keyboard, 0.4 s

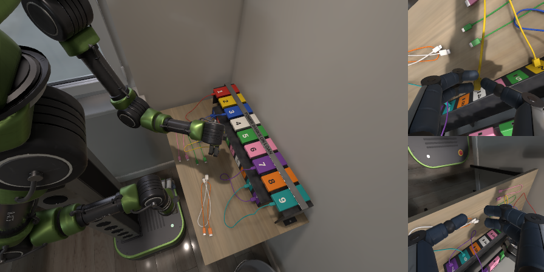R -120 790 273, 5 81 58, -28 -55 79, 25, tips 0 -22 129, 12 20 130, -12 20 131. L 63 788 477, 1 100 0, 29 0 96, 6, tips 0 16 129, 12 -5 131, -12 -10 131. Base. Camera 910, 1 82 58, 100 -1 0

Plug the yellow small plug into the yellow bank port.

R> x1 L> a31 r83 w33 k4 q7 l11 x6 thumb 0 -2 0
